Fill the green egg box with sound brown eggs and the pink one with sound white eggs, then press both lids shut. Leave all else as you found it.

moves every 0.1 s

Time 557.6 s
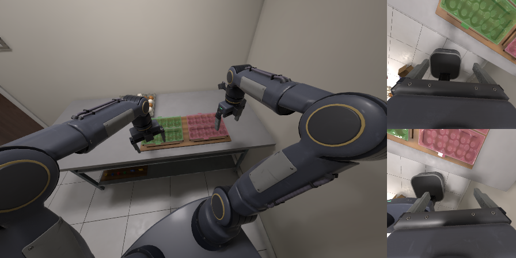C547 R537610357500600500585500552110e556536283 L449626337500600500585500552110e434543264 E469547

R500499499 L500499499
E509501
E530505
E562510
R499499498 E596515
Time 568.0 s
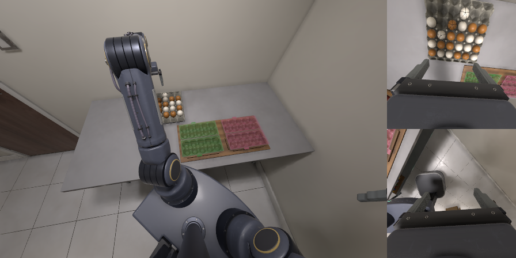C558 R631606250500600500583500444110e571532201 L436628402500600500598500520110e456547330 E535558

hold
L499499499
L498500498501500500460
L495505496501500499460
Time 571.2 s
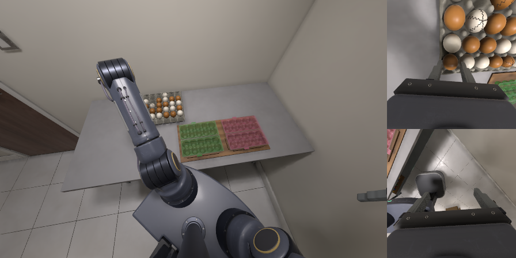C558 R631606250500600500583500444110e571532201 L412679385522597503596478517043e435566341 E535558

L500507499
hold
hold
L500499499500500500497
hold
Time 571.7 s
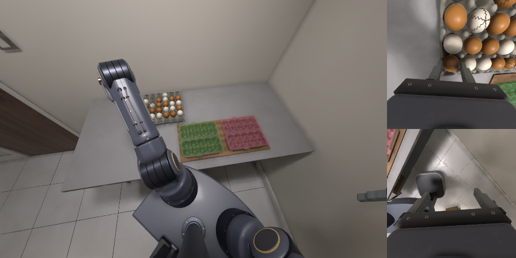C558 R631606250500600500583500444110e571532202 L412681386522597503596478517043e435568342 E535558

hold
L500499498500500500497
Le503500501
L501499499500500500497
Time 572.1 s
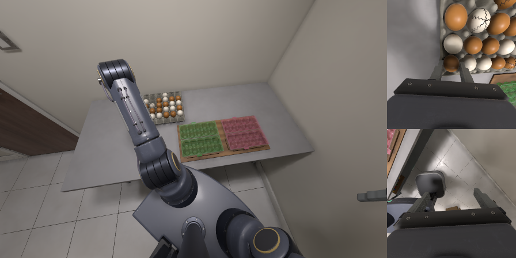C558 R631606250500600500583500444110e571532202 L412681386522597504596478517038e435568342 E535558

hold
hold
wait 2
L500496499
L500493499
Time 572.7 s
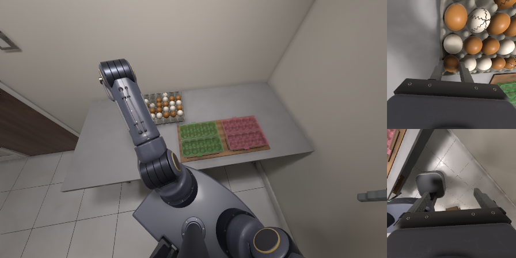C558 R631606250500600500583500444110e571532202 L412680386522598503596478517038e436567342 E535558

L500487498
L500479498
L501464498501502500500
L506453497501504500500
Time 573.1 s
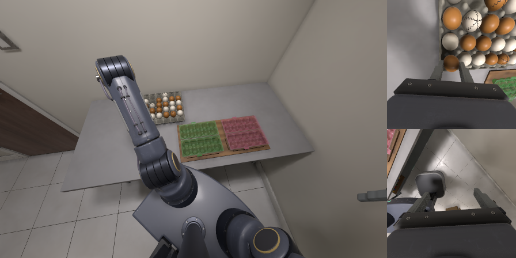C558 R631606250500600500583500444110e571532201 L412672385522597503596478516038e437562338 E535558

L519457492500506500500
L533467487500508499500
L544482483500510499500
L549492481500511500500
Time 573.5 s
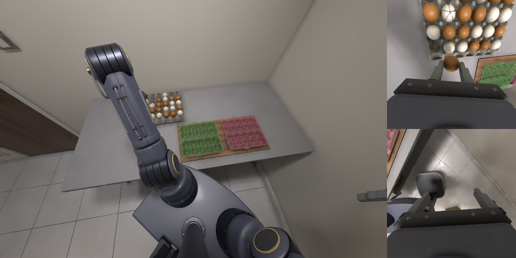C558 R631606250500600500583500444110e571532202 L424658381523597502597477505038e443550330 E535558

L551499480499511500500
L553500479500510500500
L552500479500509499500
L552500479500509499500
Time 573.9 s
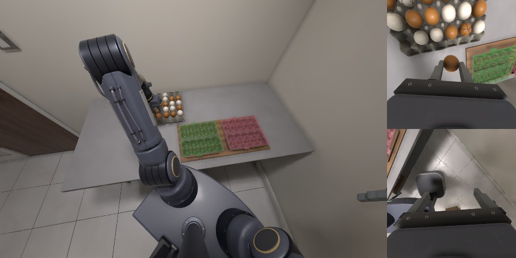C558 R631606250500600500583500444110e571532202 L446658373523597498597477491038e448544323 E535558

L552500480500509500500
L553500480500509500500
L552500480500509500500
L553500479500509499500
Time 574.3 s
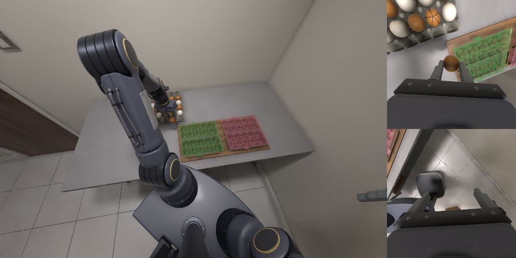C558 R631606250500600500583500444110e571532202 L468658366522597495595478478038e453540319 E535558

L552500480500509499500
L553500479500509499500
L552500480500509500500
L553500479500509500500
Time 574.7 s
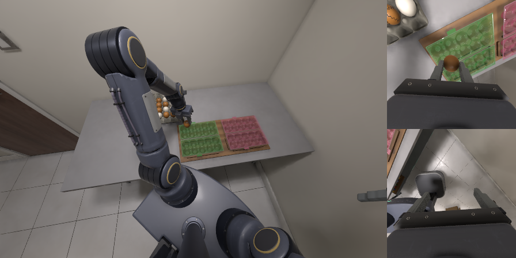C558 R631606250500600500583500444110e571532202 L490659358521597493591477466038e458539319 E535558

L553501479500509500500
L553500480500509499500
L552500479499509499500
L551500480500509499500
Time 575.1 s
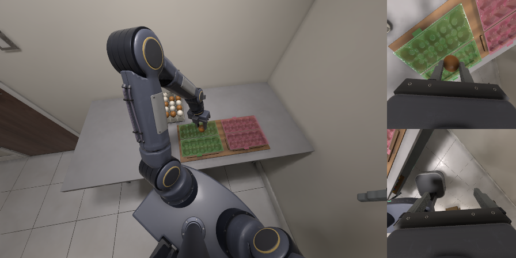C558 R631606250500600500583500444110e571532202 L512659350520597489586477455038e468539322 E535558

L549503481500510499500e533504505
L545505483500510499500e534505505
L531508487500507500500e526507506
L518510492
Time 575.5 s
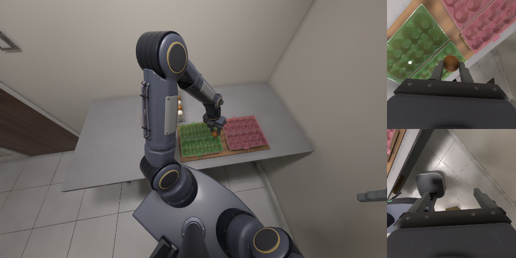C558 R631606250500600500583500444110e570532202 L530662344519597487580477444038e480542324 E535558

L507508496
L502502499500501499500
hold
hold
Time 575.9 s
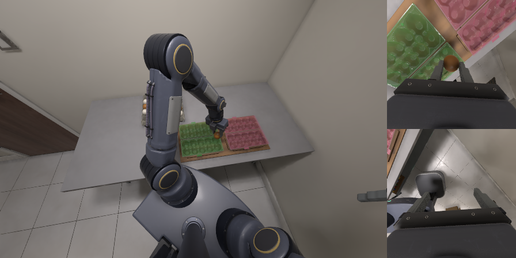C558 R631606250500600500583500444110e571532202 L532664343519597487579477443038e483543325 E535558

hold
hold
hold
L498500500
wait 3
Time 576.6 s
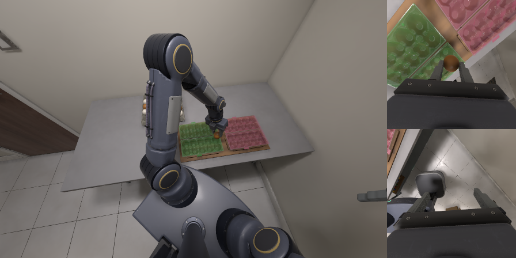C558 R631606250500600500583500444110e571532202 L532664343519597487579477443038e483543326 E535558

L499507499
L499515499500499500500
L499525499
L499530500
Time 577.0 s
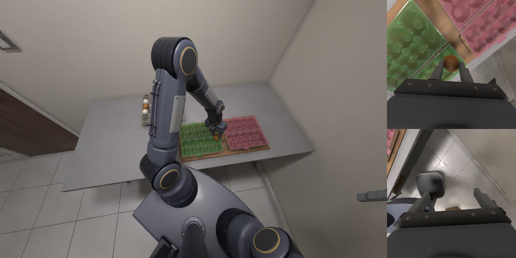C558 R631606250500600500583500444110e571532202 L532672343519597487579477444038e485546329 E535558

L499527500501499501500
L500521500501499501506
L500510499
L499503499
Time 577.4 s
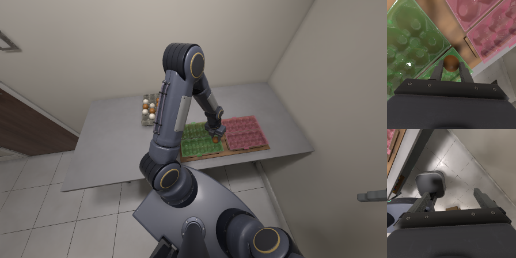C558 R631606250500600500583500444110e570532201 L532679343518598488580478444038e490552334 E535558

hold
hold
hold
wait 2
L499490500
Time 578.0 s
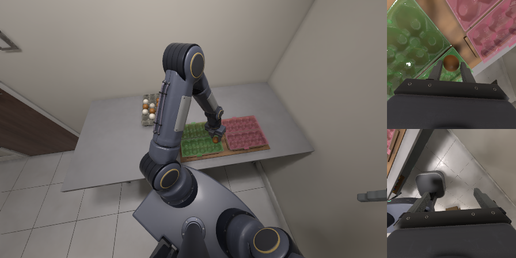C558 R631606250500600500583500444110e571532202 L532679343518598487580478444044e491551334 E535558

L497479501
L486470505500498500500
L473466511500494500500
L461476516500490500500
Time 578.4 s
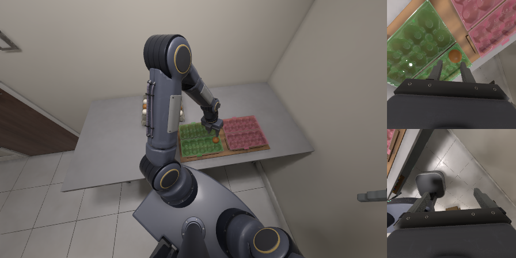C558 R631606250500600500583500444110e570532202 L525667346519598489583478449044e482544328 E535558

L454489519499487500500
L449497521499487500500
L446499523500489500500
L446500522500490500500
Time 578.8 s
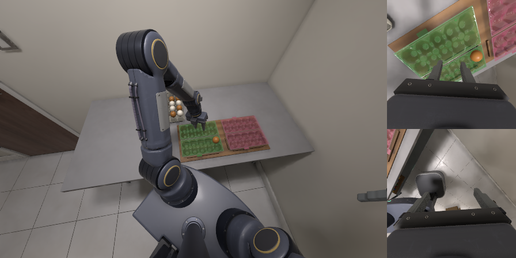C558 R631606250500600500583500444110e571532202 L504665355521597492591477464044e468542326 E535558

L444500523500490500500
L446499523500490500500
L446499523500490500500
L445500523501490500500
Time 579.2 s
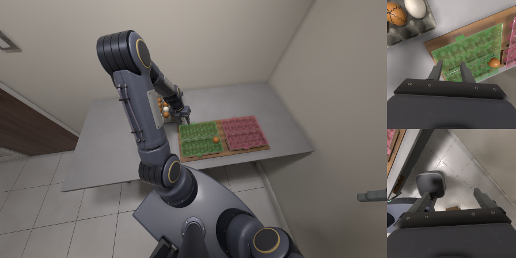C558 R631606250500600500583500444110e571532202 L481665364523597494595477478044e458543325 E535558

L445500522500490500500
L445500522500490500500
L445500523500490501500
L446500522500490501500
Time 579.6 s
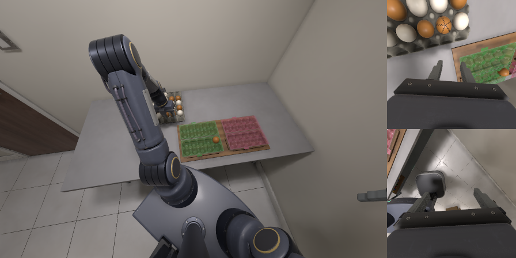C558 R631606250500600500583500444110e571532202 L459665373523597498597477491044e451546327 E535558

L445499523500490500500
L445499523501490500500
L446500522501490500500
L448504521500489500500
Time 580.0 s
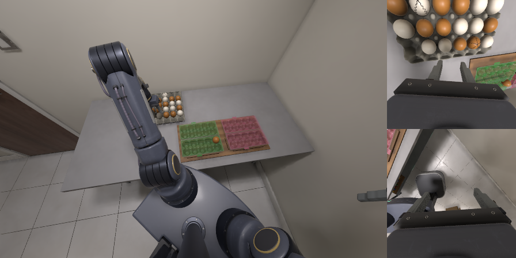C558 R631606250500600500583500444110e571532202 L436666383523597501597477505044e444551331 E535558

L455508518500489500500
L467513513500491501500
L482514507501495501500
L493510503501498500500
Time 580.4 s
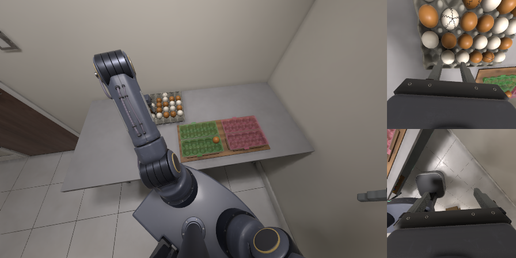C558 R631606250500600500583500444110e571532201 L424671388523597504596477516044e440559337 E535558

hold
hold
hold
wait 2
L501499498
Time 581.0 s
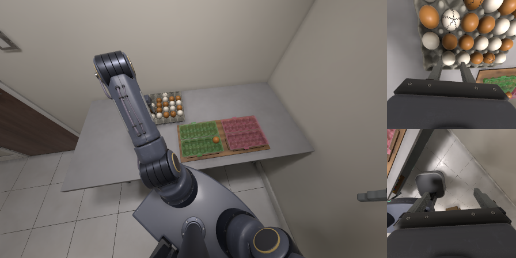C558 R631606250500600500583500444110e571532202 L424672388523597504596477516044e439560337 E535558

hold
L501498499
hold
L500499499
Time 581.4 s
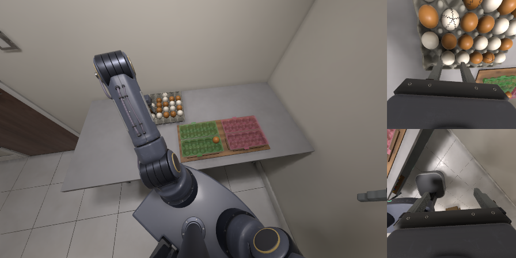C558 R631606250500600500583500444110e571532202 L424671388523597504596477516044e439559337 E535558

L500501499
L500507499
L500514499500500501500
L499519498
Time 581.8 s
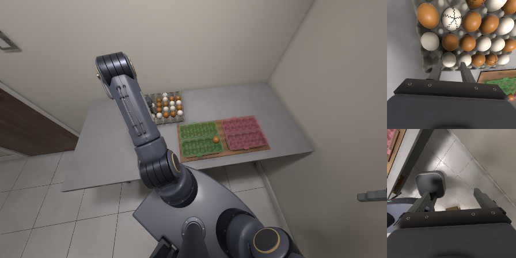C558 R631606250500600500583500444110e571532202 L424675388522597504596478516044e439561339 E535558

L500518498
L499512499500499500500
L500507499
hold
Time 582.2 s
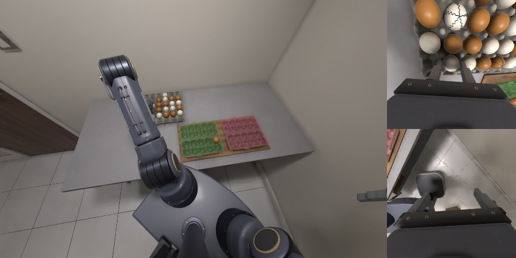C558 R631606250500600500583500444110e571532202 L424680388522597504596478517044e438564341 E535558

hold
hold
L500499499500500500497
hold
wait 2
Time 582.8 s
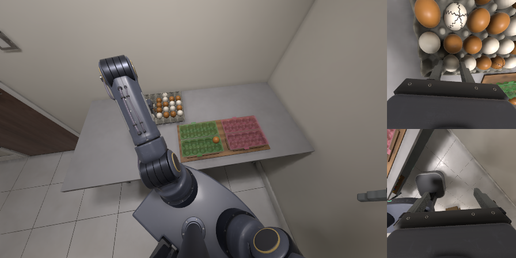C558 R631606250500600500583500444110e571532202 L424680388522597504596478517041e438565341 E535558

L500499499500500500497
hold
L501499499500500500497
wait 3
L500497499
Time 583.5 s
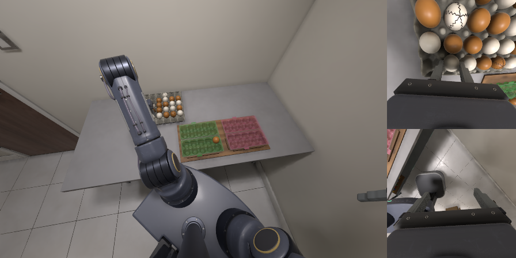C558 R631606250500600500583500444110e571532202 L424680388522598503596478517038e438565341 E535558

L500493499
L500486499
L500477499
L502463498501502500500
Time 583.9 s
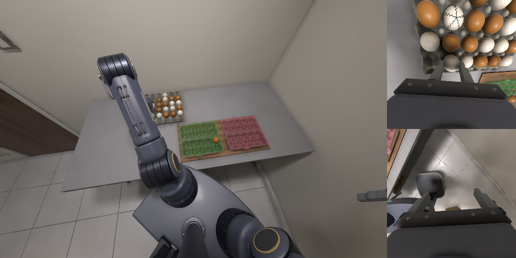C558 R631606250500600500583500444110e571532201 L424675388522597503596478517038e439561339 E535558

L507453497500503500500
L523456494500505500500
L539468491500506500500
L550484489500508500500
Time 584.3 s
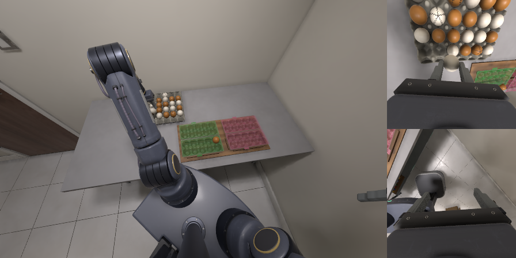C558 R631606250500600500583500444110e571532202 L433659386522598503597478511038e444550330 E535558

L555493489500508500500
L558499488500508500500
L558500487500507499500
L556500488500507499500
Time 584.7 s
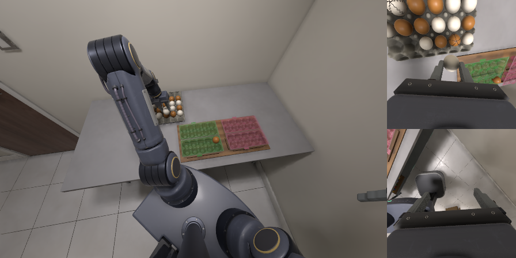C558 R631606250500600500583500444110e571532202 L456658382522598500598478500038e450545327 E535558

L557499488500507500500
L557499487500507500500
L556500487500507499500
L555500488500506499500
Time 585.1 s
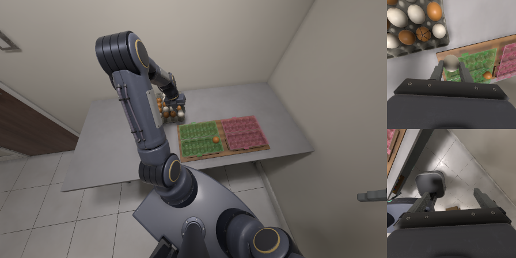C558 R631606250500600500583500444110e571532202 L480658377522597498597478490038e457543326 E535558

L556500488500506500500
L556500488500507500500
L557500488500507499500
L555499489500506499500
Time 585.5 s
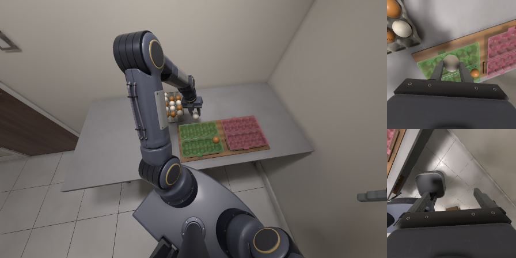C558 R631606250500600500583500444110e571532202 L503659373522597496596478481038e466544328 E535558

L556499488500507500500
L556500488500507500500e534505504
L557500488500507499500
L556500488500506499500
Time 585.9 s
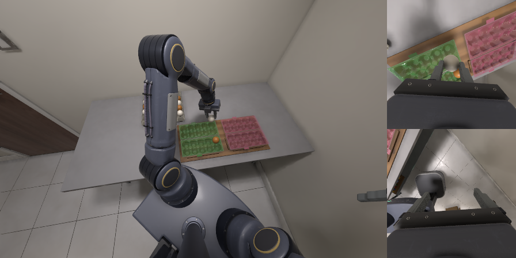C558 R631606250500600500583500444110e571532202 L527659369521597493593478472038e480546330 E535558

L555500488500506499500
L555500488500507500500
L556499488501507500500
L557499488501507499500
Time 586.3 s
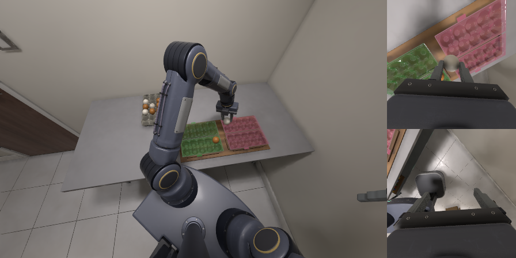C558 R631606250500600500583500444110e570532201 L551659364520598492590478463038e494550331 E535558

L556500488500507499500
L555500489500506499500
L557500488500506500500
L556500488500507500500
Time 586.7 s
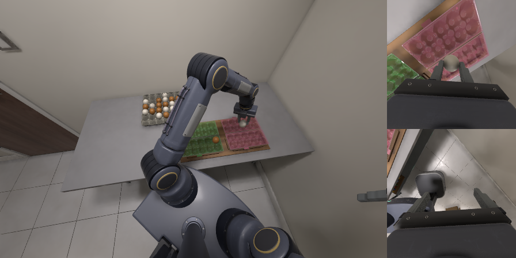C558 R630606250500600500583500444110e570532201 L574659360520597490586478455038e509558330 E535558

L556500488500507499500
L553502489500507499500
L550504489500508499500
L537509492501506499500
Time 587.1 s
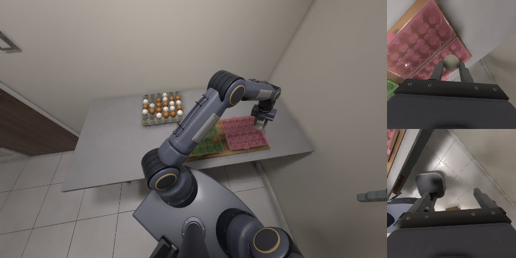C558 R630606250500600500583500444110e570532201 L597661356519597487581477446038e524570328 E535558

L522510496501503499500
L508507499
L502502500
hold
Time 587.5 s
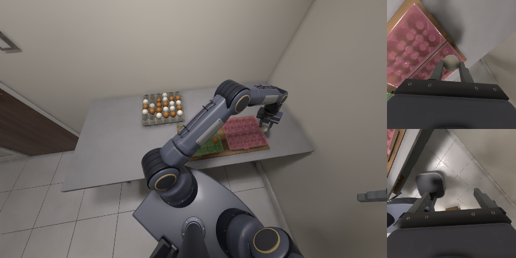C558 R630606250500600500583500444110e570532201 L603664355519597487579478443038e528576327 E535558

hold
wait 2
L497499500
hold
L497499500
